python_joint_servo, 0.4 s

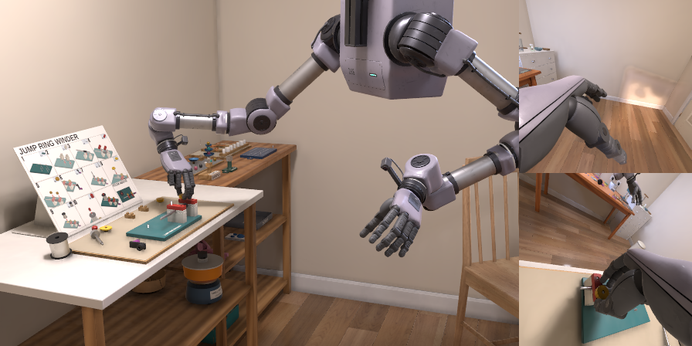R joints 36 22 58 53 -112 -112, 499 -380 93, 0 1 -100, -31 95 1, 31, tips 15 24 124, 23 70 126, 5 70 125, -11 40 66, -27 38 60. L joints -58 14 126 -68 -41 147, 244 364 165, 72 -6 -69, -24 -95 -18, 96, tips 15 12 123, 26 -105 124, 5 -106 125, -16 -106 122, -40 -102 103. Torso joints 622. Base. Camera 855 1495 619, -30 -92 -24, -95 31 -2
right.servo_j([0.622, 0.390, 1.004, 0.923, -1.949, -1.947])
right.gripper.move(0.031)
right.move_thumb(0.015, 0.024, 0.124)
right.move_index(0.023, 0.070, 0.126)
right.move_middle(0.005, 0.070, 0.125)
right.move_ring(-0.011, 0.040, 0.066)
right.move_little(-0.027, 0.038, 0.060)
left.servo_j([-1.016, 0.239, 2.193, -1.190, -0.710, 2.573])
left.gripper.move(0.096)
left.move_thumb(0.015, 0.012, 0.123)
left.move_index(0.026, -0.105, 0.124)
left.move_middle(0.005, -0.106, 0.125)
left.move_ring(-0.016, -0.106, 0.122)
left.move_little(-0.040, -0.102, 0.103)
torso.move(0.622)
base.move(0.000, 0.000, 0.000)

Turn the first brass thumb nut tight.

right.servo_j([0.634, 0.382, 0.987, 0.900, -1.958, -1.970])
right.gripper.move(0.029)
right.move_thumb(0.015, 0.025, 0.124)
right.move_index(0.023, 0.067, 0.126)
right.move_middle(0.005, 0.068, 0.125)
right.move_ring(-0.012, 0.040, 0.065)
left.servo_j([-1.017, 0.240, 2.193, -1.188, -0.710, 2.572])
